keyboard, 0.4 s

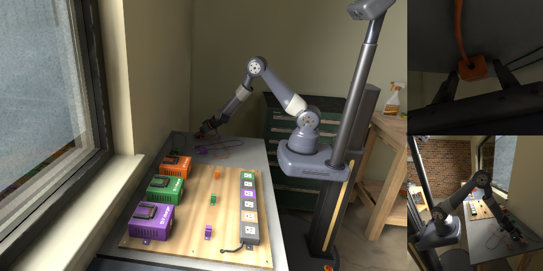R 4 673 1496, -56 71 43, -61 0 -80, 64. Base. Camera 693, 2 41 91, 100 -4 0

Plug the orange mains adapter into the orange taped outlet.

> x51
